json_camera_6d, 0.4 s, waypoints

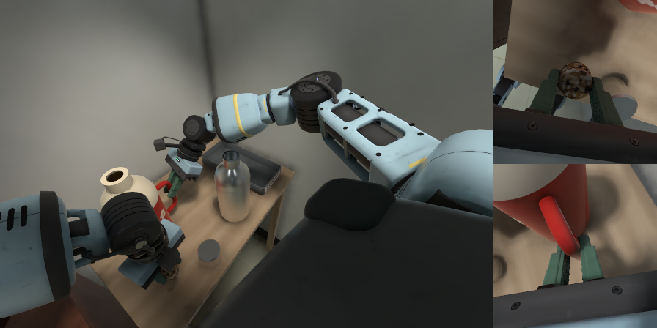R -229 81 579, -48 85 21, -68 -51 53, 14. L -177 240 441, 0 72 69, 45 -62 65, 38. Base. Camera 565, 0 -72 -70
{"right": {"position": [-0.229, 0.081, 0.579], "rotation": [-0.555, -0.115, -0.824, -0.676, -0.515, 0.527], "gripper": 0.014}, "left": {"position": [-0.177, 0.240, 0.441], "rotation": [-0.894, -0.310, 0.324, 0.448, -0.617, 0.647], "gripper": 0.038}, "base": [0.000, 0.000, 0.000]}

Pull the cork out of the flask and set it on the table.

{"right": {"position": [-0.229, 0.081, 0.579], "rotation": [-0.554, -0.113, -0.825, -0.676, -0.517, 0.525], "gripper": 0.000}, "left": {"position": [-0.177, 0.275, 0.475], "rotation": [-0.893, -0.313, 0.322, 0.449, -0.621, 0.642], "gripper": 0.029}, "base": [0.000, 0.000, 0.000]}
